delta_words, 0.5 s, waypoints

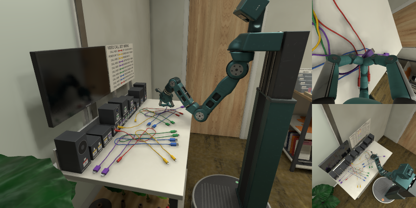R 82 474 1242, 13 80 59, 95 -28 17, 1, tips 0 -10 137, 5 3 134, -9 5 137. Base. Camera 535, 0 35 94, 100 1 0

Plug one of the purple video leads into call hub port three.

R left 72 up 1 near 93 tipaway 1 ccw 31 close 1t500513490i486492488m518490484 B500500500
